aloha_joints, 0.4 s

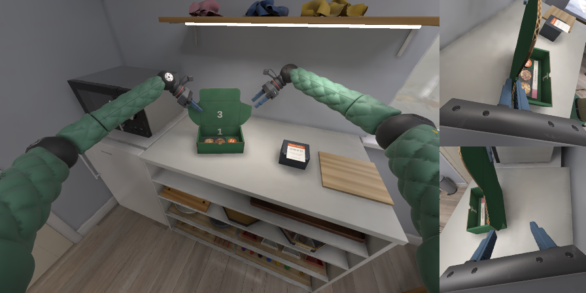R joints 84 36 -77 63 122 -77 -67, 999 -197 193, -2 71 -71, 100 2 -1, 71. L joints 74 34 -63 77 107 -75 -52, 946 104 178, 1 -71 -71, -100 -2 0, 7. Torso joints 649. Base. Head 0 38. Camera 154 -1 560, 78 0 -62, 0 -100 0
[1.292, 0.601, -1.099, 1.351, 1.872, -1.302, -0.904, 0.06, 1.471, 0.628, -1.342, 1.106, 2.135, -1.348, -1.176, 0.64, 0.649, 0.000, 0.000, 0.000, 0.000, 0.662]

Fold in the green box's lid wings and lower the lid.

[1.292, 0.601, -1.098, 1.350, 1.873, -1.304, -0.904, 0.00, 1.466, 0.594, -1.360, 1.099, 2.129, -1.310, -1.165, 0.64, 0.649, 0.000, 0.000, 0.000, -0.001, 0.665]
